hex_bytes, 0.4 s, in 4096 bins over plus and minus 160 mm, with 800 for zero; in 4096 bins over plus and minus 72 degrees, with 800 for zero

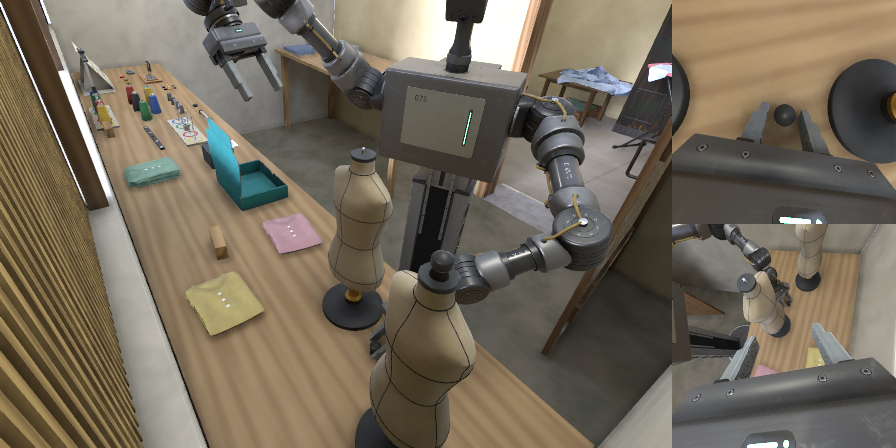R -141 222 762, 51 78 -36, -57 0 -82, 74. L 117 774 574, -57 82 -3, -5 0 100, 41. Camera 1582, 1 58 81, 100 -2 0

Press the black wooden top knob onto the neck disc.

80080080080080080052A7FE80382F8058038059F9
